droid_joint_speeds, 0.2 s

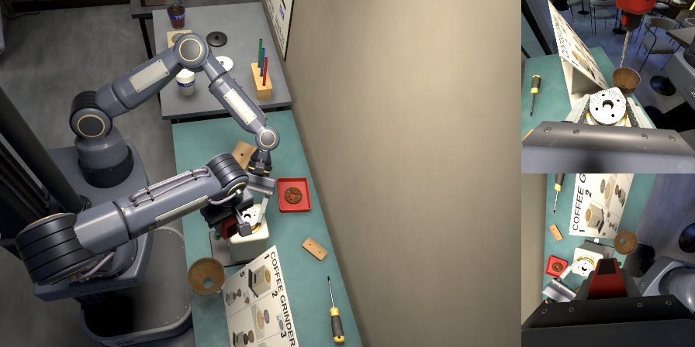R joints 14 8 31 103 -23 78 -87, 386 -202 389, 0 1 -100, -94 -35 0, 42. L joints 5 65 37 79 2 55 83, 455 -119 235, -37 -73 -57, -89 45 0, 63. Torso joints 575. Base. Camera 338 -600 1281, 15 50 -85, 98 -20 5

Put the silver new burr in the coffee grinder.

[0.00, 0.00, 0.00, 0.00, 0.00, 0.00, 0.00, 0.71, 0.01, 0.04, -0.02, 0.00, -0.01, -0.02, -0.03, 0.52, 0.000, 0.000, 0.000, 0.00]
